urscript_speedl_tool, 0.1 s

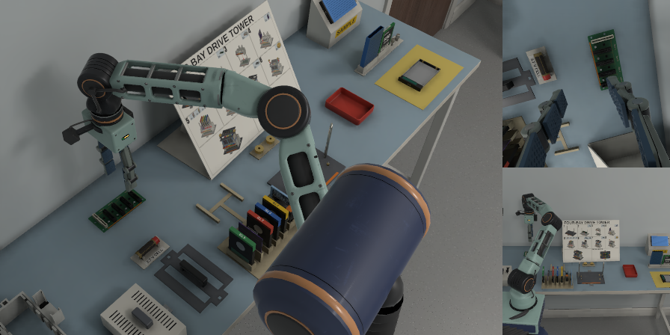R -248 1030 841, 1 100 -1, -75 1 66, 58. Base. Camera 1212, 3 76 64, 100 -4 0

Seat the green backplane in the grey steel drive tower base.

speedl(in_tool([-0.003, 0.081, 0.173, 0.00, 0.00, 0.00]), a=5)
rq_move(147)
set_base([0.000, 0.000, 0.00])
